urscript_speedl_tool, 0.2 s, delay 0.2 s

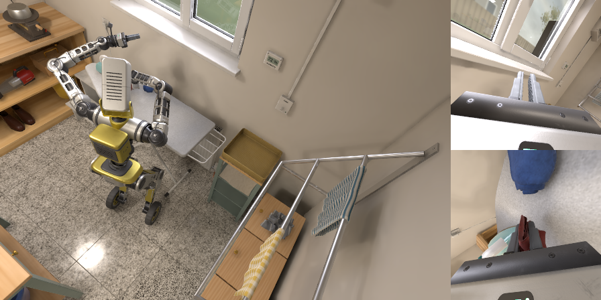R -447 1245 1410, -21 80 56, 28 60 -75, 13. L -389 879 1429, 92 -19 35, 29 -26 -92, 12. Base. Camera 2195, 14 80 58, 98 -18 0

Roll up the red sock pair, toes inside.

speedl(in_tool([-0.003, 0.059, 0.028, 0.00, 0.00, 0.00]), a=5) # right
rq_move(238) # right
speedl(in_tool([0.000, 0.000, 0.000, 0.00, 0.00, 0.00]), a=5) # left
rq_move(227) # left
set_base([0.000, 0.000, 0.00])
